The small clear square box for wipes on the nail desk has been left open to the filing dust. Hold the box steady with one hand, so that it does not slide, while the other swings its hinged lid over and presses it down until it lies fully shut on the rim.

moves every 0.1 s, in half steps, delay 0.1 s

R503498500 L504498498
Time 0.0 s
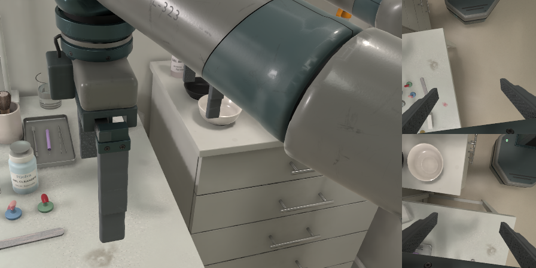C534 R513614447500600500533500406128e558559517 L482591348500600500534500406128e548536296

R500498503500496500500 L505502504502498501500
R496500509500492500500 L506508509506494502500
R485504519500482500500 L507522520510486503500
R476510532500472500500 L509536532516478505500
R469514541500462500500 L512546544521470506500
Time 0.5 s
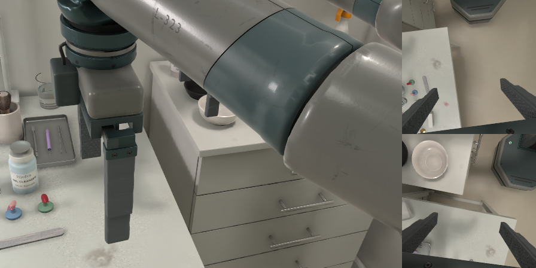C534 R511615449501600500540500408128e559559518 L482593350499600504539504408128e548537294

R465516549502456501500 L512550550525468507500
R464516551500454503500 L512554550526466505500
R464516551500454503500 L513554552529466505500
R462516549502454501500 L511554551529466502500e503552470
R462516549502454501500 L511554551530466500500
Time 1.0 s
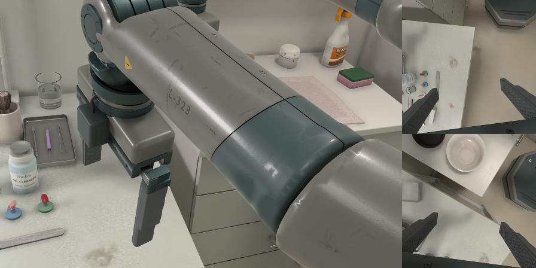C534 R502619460500600500569500428128e563560520 L484606362491597522560523424128e548548285

R462518549500454500500 L511554551530468500500
R464518551500454500500 L511554551531468499500
R464520551502456501500 L511554551530468497500
R464520551500456503500 L510554550531468496500
R462520549500454503500 L510552550531470496500
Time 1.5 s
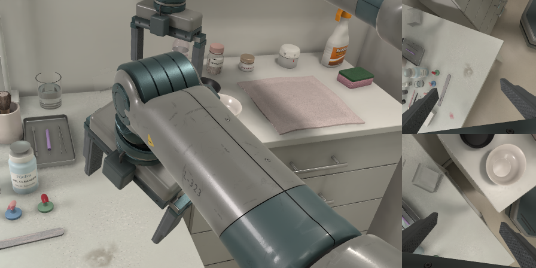C534 R493624472501600500590499457128e563562520 L486619373484590540578537449128e549561279

R462520549500454503500 L510552550532470494500
R465522549502454501500 L510552550533472493500
R464524548502454501500 L511554548533472493500
R464524548502454501500 L509554547534472491500
R465526546502454501500e484498491 L509554547533474490500e518580503
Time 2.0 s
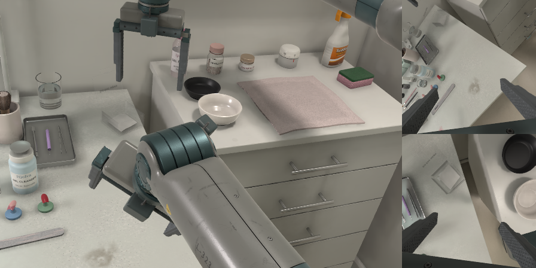C534 R485630484501600500600499492128e562562519 L488631385477579557589541478128e551578276

R465526546500454503500 L506554548534474488500e518580509
R466528547500454503500 L506554548534476488500
R468530546502454501500 L508554546535476487500
R468532546502454501500 L506554545535478487500
R467534543502454501500 L505554544536478485500
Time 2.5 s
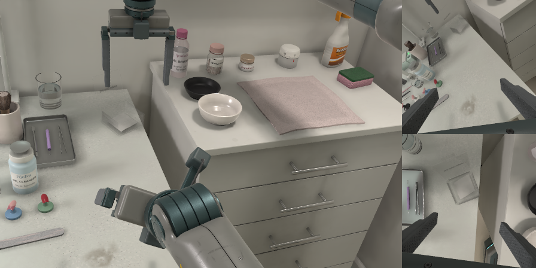C534 R476637495500600500596500528128e559563518 L489644396472564571594533507128e556597277

R469536541502454501500 L503554542535480484500
R470542540502456501500 L503554542535482484500
R471550538499456502500 L501554541536482482500
R474558538499462502500 L499556537536484482500e541582546
R477566533502468501500 L499554534535484484500
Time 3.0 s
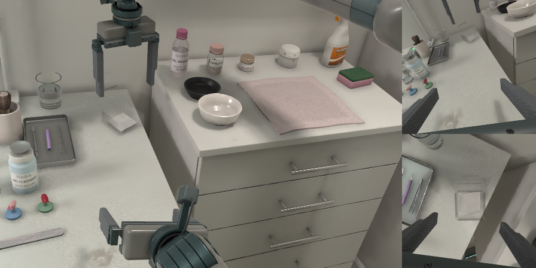C534 R469647504501600499580500560128e553565514 L489657406468547582595515528128e564618284

R483562525502478501500 L497544528528488486500
R489550514 L499532517520490490500
R496528509 L500516510514494495500
R500512503
R501500498
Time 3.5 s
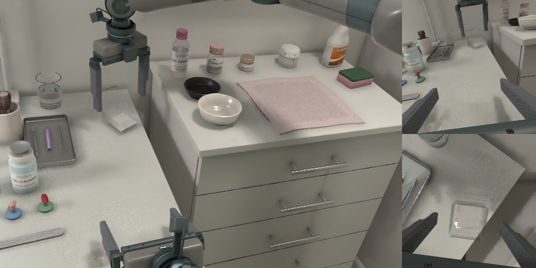C534 R466659509500600500572500569128e548570510 L488666411465534587593500537128e572631293

hold
hold
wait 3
R505492496 L504494498
hold
L504494498
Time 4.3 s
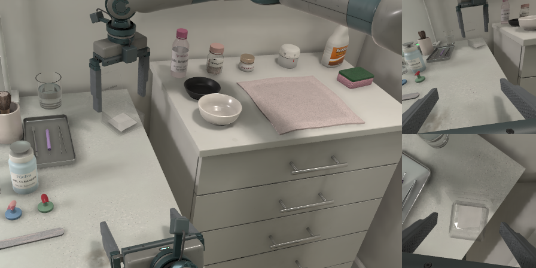C534 R466659509500600500572500569128e548570510 L488666411465534587593500537128e573632293

L503496500
hold
hold
R504504498
R504514498502498501482
R504528498e487504490
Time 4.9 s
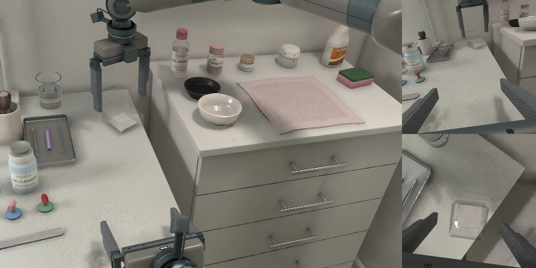C534 R466660508500600500572500569128e549570511 L488665411465534587593500537128e573632293

R502538497
R501540498
R503538500
R503526500
R503514500
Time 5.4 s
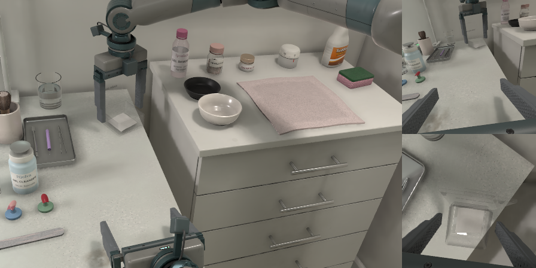C534 R466668508500600500572500570110e547571509 L488666411465534587593500537128e573632293

R502504497
hold
R502498497
R503498500500498500486
hold
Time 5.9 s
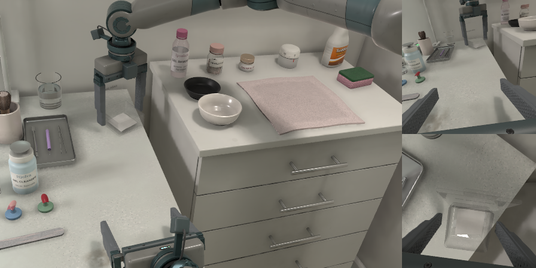C534 R466670508500600500572500570110e546572509 L488665411465534587593500537128e573632293

hold
hold
R502496497500502500486
hold
hold
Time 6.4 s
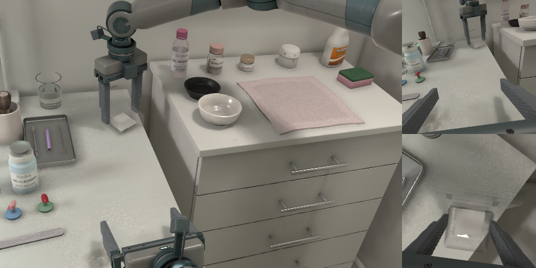C534 R466670508500600500571500570084e546572509 L488665411465534587593500537128e573632293

hold
R502490497500500500496
R504482491
R507472470500504500500
R514466445500508500500
R519468416500512500500
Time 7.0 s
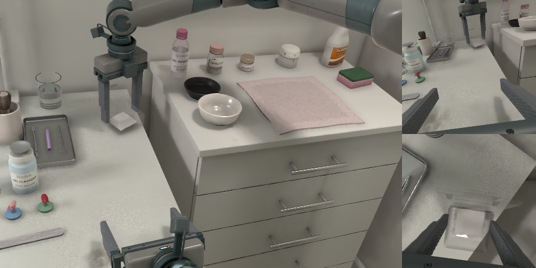C534 R466667505500600500573500569084e547572509 L488665411465534587593500537128e573632293

R524472395500516500500
R527480382500518500500
R528488378500518500500
R527492375497518500500e479502484
R528496373498518499500e470500477
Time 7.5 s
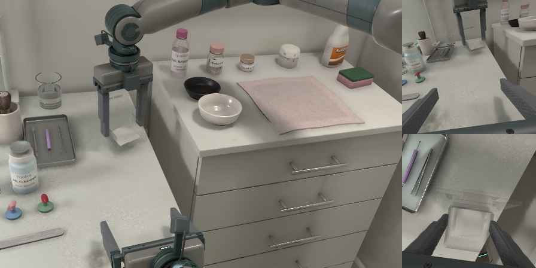C534 R471663481500600501581500559084e548570510 L488665411465534587593500537128e573632293

R527496375498518499500
R527500375500518500500
R527502375500518500500 L501496498500500500500
R527506375498518499500
R525514381498516499500
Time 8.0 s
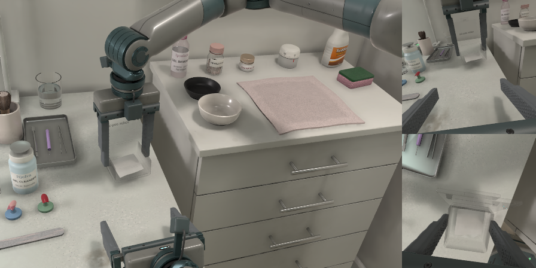C534 R476663452500600501588500547084e541571504 L488665411465534587593500537128e572632293

R524520393498516499500
R519526419499512502500
R514524445499508502500
R509520472
R504512488500502500500
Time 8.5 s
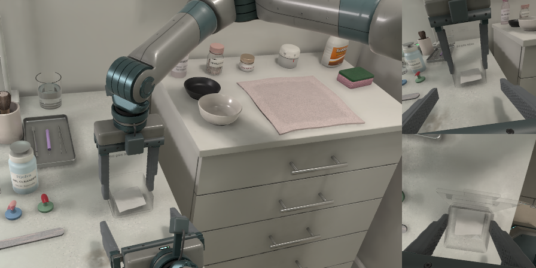C534 R480669433500600500593500538084e533576496 L488665411465534587593500537128e572632293

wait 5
R502500501
hold
hold
R503500500500500500540 L501502506500500500482
R502498501500500500540 L498508513
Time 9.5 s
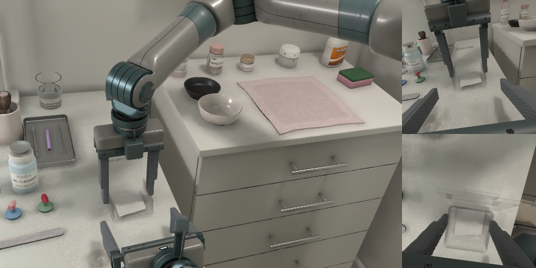C534 R480670432500600500593500537084e532577495 L488665411465534587593500537128e572632293

R500490503500500500538 L493516525
R498474509 L489522537
R493454522e509474514 L486524545
R485438539 L485520549
R478430559 L485510544
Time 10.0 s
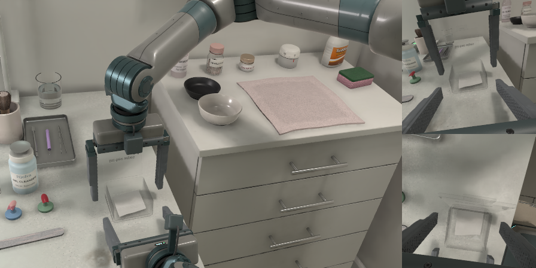C534 R480667434500600500593500537128e533575496 L486670418466534588593500536110e572634302

R474428571 L488504539498500499500
R472434577 L491498526
R473442575 L494496515500500500486
R480456560
R486470542 L502498501
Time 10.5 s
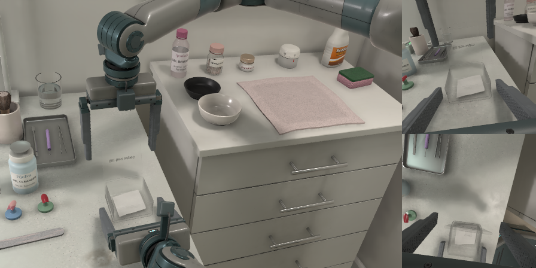C534 R474652450500600500593500537128e539568502 L483671426466534588593500536098e571632313

R493484522
hold
hold
R501496498500500503476 L503496500500500500486
hold
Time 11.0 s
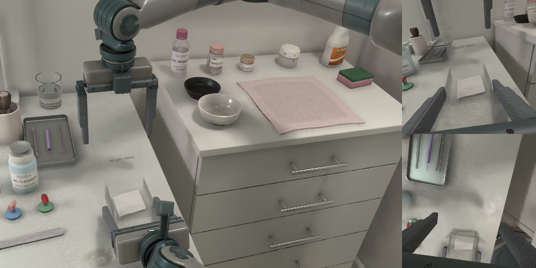C534 R471649455500600500593500537128e540567504 L483671426466534588593500536096e571632314

R504496498500500500500
R504498498
hold
R501498498
R501498498500500500460
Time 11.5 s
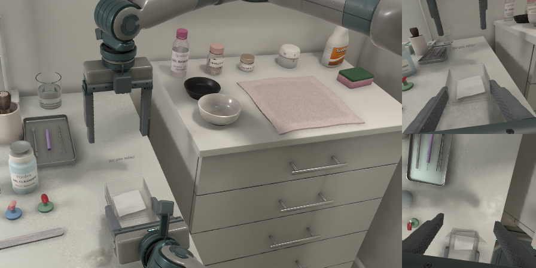C534 R471649455500600500593500537104e540567504 L483671426466534588593500536084e571632314

R503498500500500500460
R503496500500500500460 L504498498500498500496
R503496500502500501460
hold
hold
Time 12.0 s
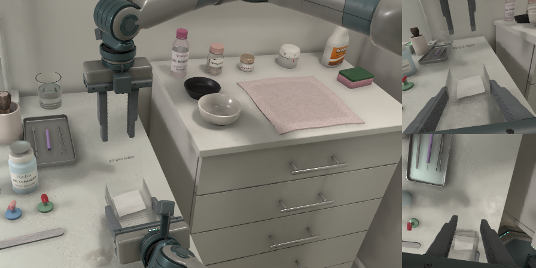C534 R471649455500600500593500537032e540567504 L483671426465534587593500537085e571632313

hold
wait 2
R504498491
R510496480
R517494465
R522494451
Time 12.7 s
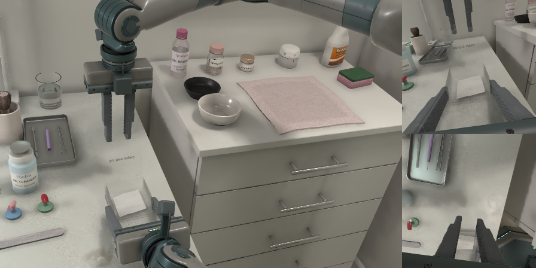C534 R472649454500600501593500537031e540568504 L483671426465534587593500537085e571632313

R526494439
R531496433e479500479
R532502429e477500477 Le495494504
R533510427e475506473
R529524432e475512473
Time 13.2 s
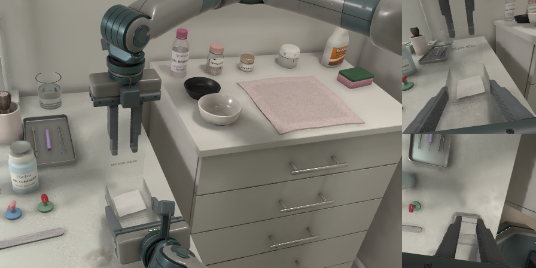C534 R476648442500600501593500537031e536568500 L483671426465534587593500537085e571632314

R527534438
R523548447
R519556455
R517558468
R511552478
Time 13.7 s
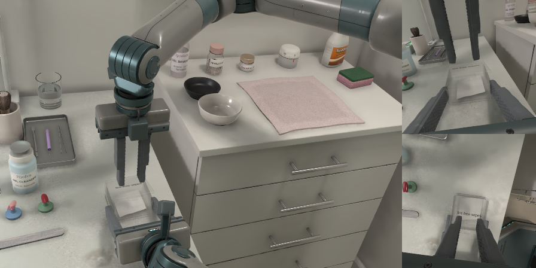C534 R482657427500600501593500537031e531571494 L483671426465534587593500537085e570632313

R507540490
R504528495
R502524497
R504522498
R504524498
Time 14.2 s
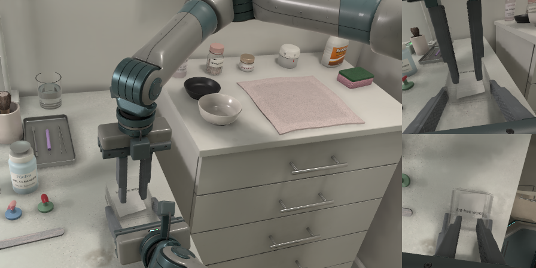C534 R483664425499600501593500537031e530575492 L483671426465534587593500537085e571632313

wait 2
R504516498
R503508500498500499540
R502496501498500499540
R501484508500500500540 L501496498500500500540
R501476518500500500540 L498496493500500500540
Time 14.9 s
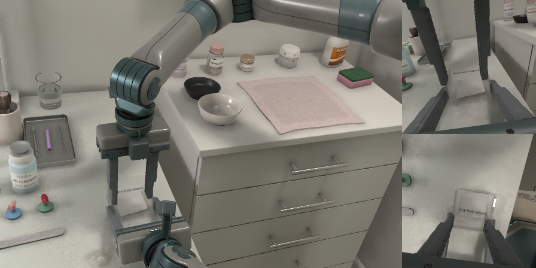C534 R483664424500600500593500537070e530575492 L483671426466534588593499537085e571632313

R493472525499500502540 L506494489500500500540
R491484528500500500519 L513486472499500502510
R491500528 L521476453
R491518521 L527460435
R495532514502500501482 L531446426
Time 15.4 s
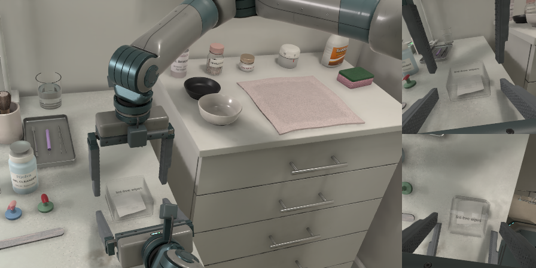C534 R482661429500600500593500537128e532573495 L484671423465535587593500537128e571632307

R498538509e498508496 L534434428
R500538503 L530430437
R502528501 L524438455
R503518500 L516454469
L511474486
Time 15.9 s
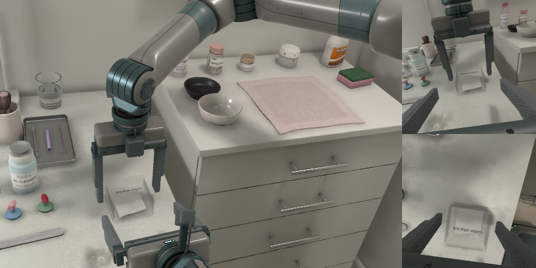C534 R481669432500600501593500537110e532575495 L490657407465535587593500537128e571627285

hold
R501498498 L504496498
R501498498500500500486
hold
hold
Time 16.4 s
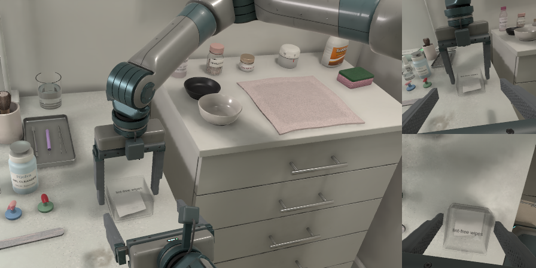C534 R480670432500600501593500537096e532576494 L491654405465535587593500537128e570625282

hold
R503498500500500500486
hold
hold
hold
R503498500500500500496
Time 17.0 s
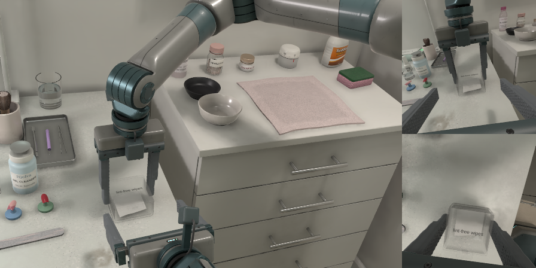C534 R480670432500600501593500538085e532576494 L491654405465535587593500537128e571626282

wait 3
R502492501
R501484508
R497472528499496502500
R491466551499492502500
R485466582500488500500
R481474604500484500500
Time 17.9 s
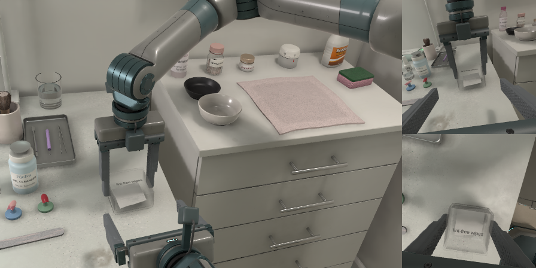C534 R480667437499600500592500540085e534574498 L491654405465534587593500537128e571626282

R479482617500482500500
R478488621502482501500
R478490621502482501500
R477494623502482501500
R477496623500482500500e519492517
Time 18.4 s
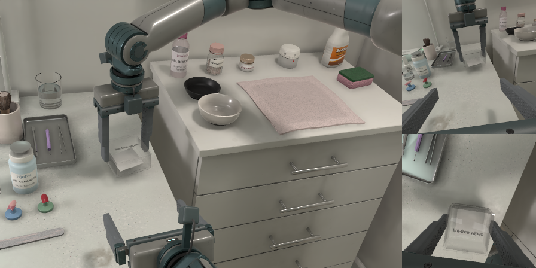C534 R475663463500600500586500552085e544571507 L491654405465535587593500537128e571626282

R477498623502482501500e513490512
R477500623502482501500
R478504621502482501500
R479512617502484501500
R480520605502484501500
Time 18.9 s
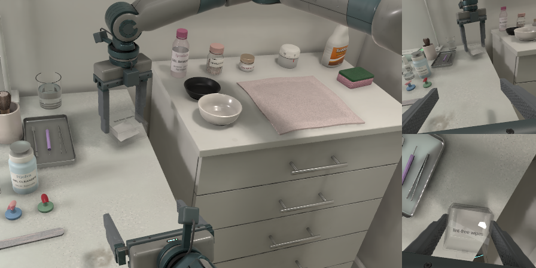C534 R470664488500600500578500562085e548570510 L491654405465535587593500537128e571626282

R487524580502488501500
R492524554502492501500
R497518528 L504498498
R500512510502498501500
hold
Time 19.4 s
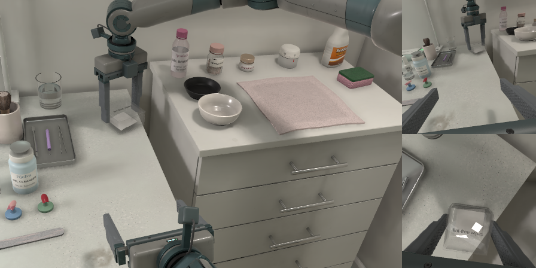C534 R466669508500600500572500570085e547572509 L491654405465535587593500537128e571626282

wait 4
R502496497
hold
R502494497
hold
hold
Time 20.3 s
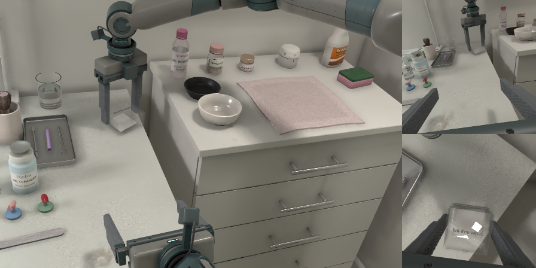C534 R466670508500600500572500570085e547573509 L491654405465535587593500537128e571626282

hold
R503498500500500500540
R503498500500500500540
R501498498500500500523
hold
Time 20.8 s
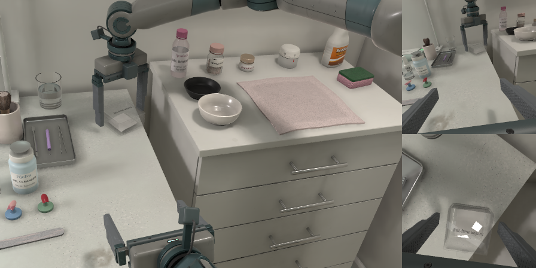C534 R466670508500600500572500570125e547573509 L491654405465535587593500537128e571626282

R502494497
R504484498
R503470500
R503444500
R503420500
